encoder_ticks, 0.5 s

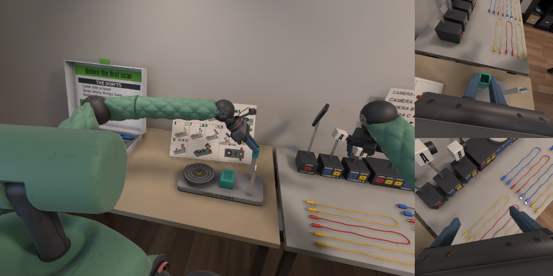R joints 116 85 -90 107 -108 101 -135, 653 -711 255, 32 -35 -88, -53 -84 14, 110. L joints 100 12 -88 95 107 -48 -9, 702 -325 191, 0 -72 -70, -100 0 0, 23. Torso joints 478. Base. Camera -105 -267 679, 85 16 -50, 21 -98 6
3363,3020,1020,3263,820,3202,514,110,3191,2187,1048,3128,3262,1506,1946,23,478,0,0,2048

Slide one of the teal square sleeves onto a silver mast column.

3363,3020,1020,3263,820,3201,514,110,3163,2190,1017,3142,3230,1542,1949,17,479,0,0,2048
